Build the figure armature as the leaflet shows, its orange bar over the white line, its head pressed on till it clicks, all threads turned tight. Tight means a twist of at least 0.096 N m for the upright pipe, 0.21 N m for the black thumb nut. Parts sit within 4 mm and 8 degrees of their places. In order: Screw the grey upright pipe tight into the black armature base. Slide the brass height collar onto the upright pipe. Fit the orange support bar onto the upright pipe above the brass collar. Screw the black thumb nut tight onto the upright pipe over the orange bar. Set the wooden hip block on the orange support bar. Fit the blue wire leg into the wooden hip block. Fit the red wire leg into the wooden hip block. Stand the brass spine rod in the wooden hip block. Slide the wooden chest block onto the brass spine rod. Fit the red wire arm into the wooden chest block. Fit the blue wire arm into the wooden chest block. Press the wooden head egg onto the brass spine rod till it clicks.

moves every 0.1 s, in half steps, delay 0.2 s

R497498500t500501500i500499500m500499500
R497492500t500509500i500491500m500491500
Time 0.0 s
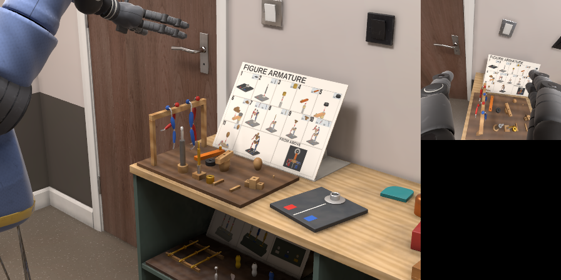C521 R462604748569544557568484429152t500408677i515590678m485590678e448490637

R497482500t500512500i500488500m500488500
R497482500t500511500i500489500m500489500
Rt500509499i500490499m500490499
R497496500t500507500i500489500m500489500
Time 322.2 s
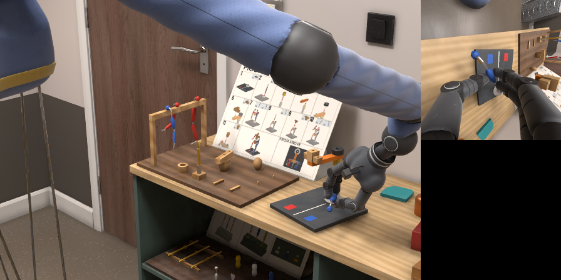C521 R576686633461576552469436571009t500485677i515512679m485521678e533570523

R494480500488562538500
R494482500489560540500
R494480500490562543500
R493482502490562543500
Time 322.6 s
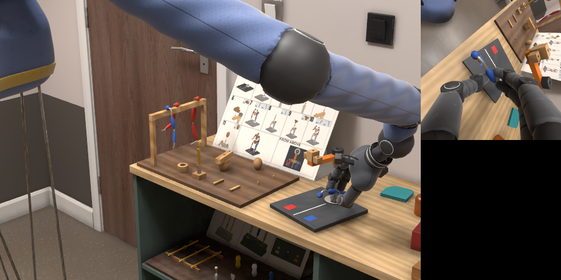C521 R575683633466572560521444580009t500485677i515512679m485521678e528571515

R494482500491560544500
R494482500494558544500
R494480500495560545500
R493480502495560545500
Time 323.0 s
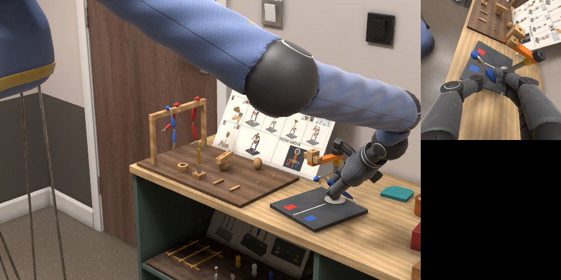C521 R575679633473568568568464564009t500485677i515512679m485521678e522574507

R493482502497558547500
R494480503498556548500
R493482502501556548500
R492484503501552545500
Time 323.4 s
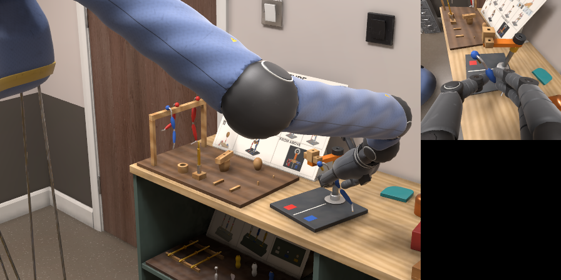C521 R575676634482564575596494528009t500485677i515512679m485521678e513581500

R489486506502546541500
R488490513504536534500
R483496520502526524500
R481500526502514513500
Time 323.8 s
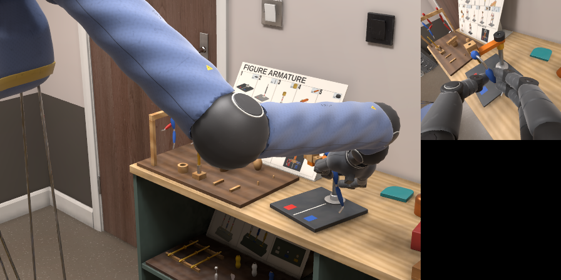C521 R574673634490559580596527492009t500485677i515512679m485521678e502592496

R479502527501506504500
R479502524
R483502517
R489498512
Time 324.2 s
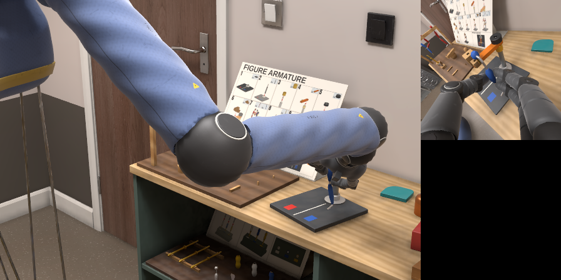C521 R571673639494557582590538480009t500485677i515512679m485521678e496599497

R493498507
hold
hold
hold
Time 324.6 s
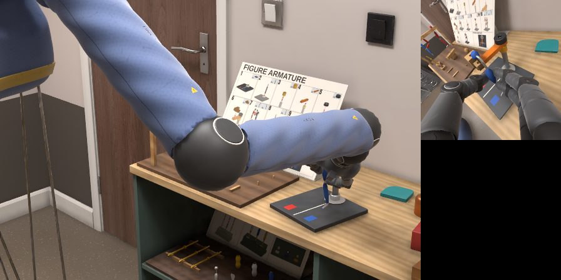C521 R569674642494557582590538480009t500485677i515512679m485521678e496601498

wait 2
R492500503499502499500e499500499
R487502507499504499500e493506499
R486500509500504497500e492508500
R490498507
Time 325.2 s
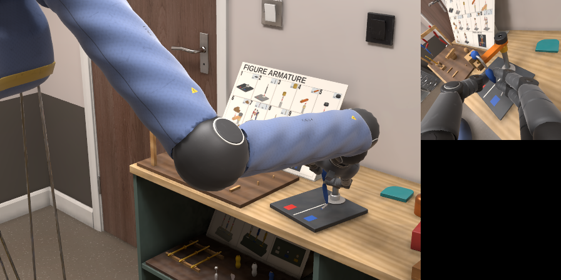C521 R568675643495558582590538479009t500485677i515512679m485521678e495601498

R494498503501502499500
hold
hold
hold
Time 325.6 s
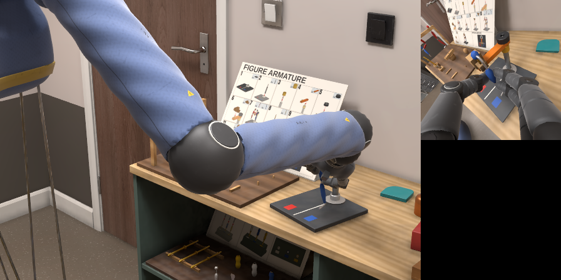C521 R567675644497557582590537478009t500485677i515512679m485521678e494602498

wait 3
R497498500
R497500500499500501500
R497500500
R497498500
R496500501
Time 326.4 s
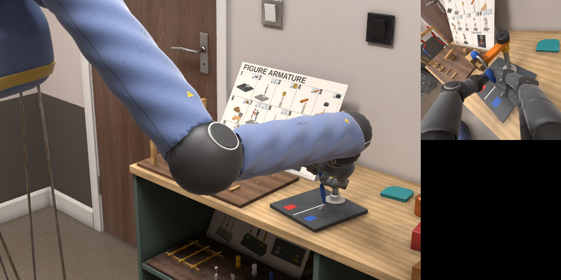C521 R567675644497557582590537478009t500485677i515512679m485521678e494603498

hold
R497498500
R499498499
hold
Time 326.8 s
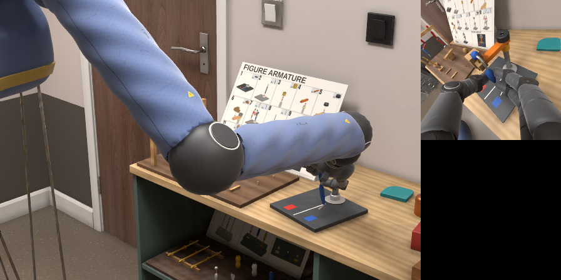C521 R567676644497557582590537477009t500485677i515512679m485521678e494603499

R497498500
R497498500
hold
hold
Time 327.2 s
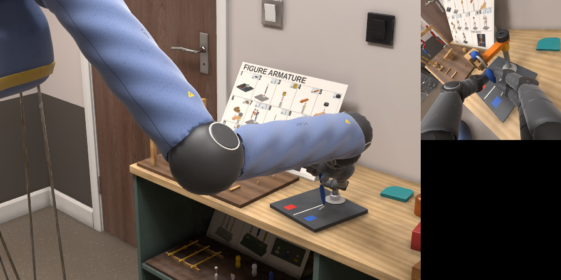C521 R567676644497557582590537477009t500485677i515512679m485521678e494603499

hold
R497498500
hold
R497500497
R497500497
hold
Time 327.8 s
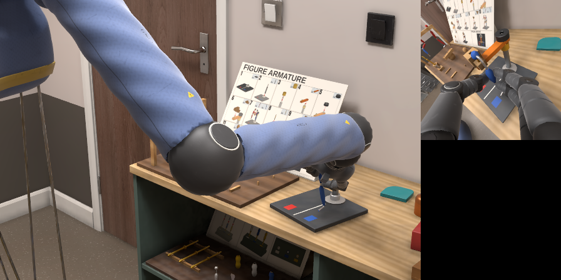C521 R567677644497557582590537477009t500485677i515512679m485521678e494603499

hold
hold
R497502500
R497506500
R497506500
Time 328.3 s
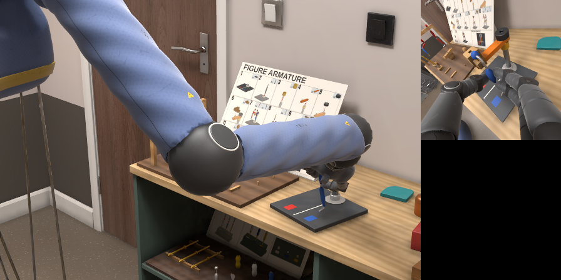C521 R567677644497557582590537477009t500485677i515512679m485521678e493603499

R499502501
hold
hold
hold
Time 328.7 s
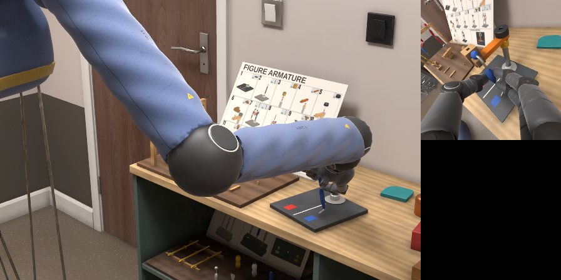C521 R567679644497557582590537478009t500485677i515512679m485521678e493604499

Rt500500499i500499499
R497496497t500501500i500499500
Rt500499500i500501500m500502500
R497494497t500498500i500502500m500503500
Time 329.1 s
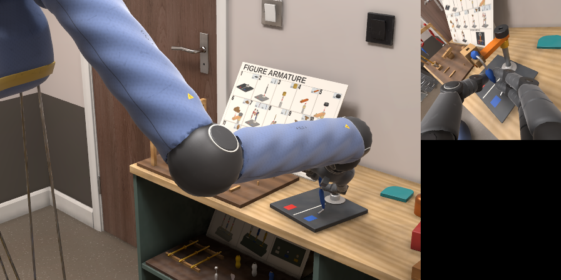C521 R567679644497557582590537477010t500484677i515513679m485521678e493604499

R497490497t500496500i500504500m500505500
R497484494t500493499i500510499m500506500
R497470489i500508499m500502500
R495454482t500497499i500505499m500498500
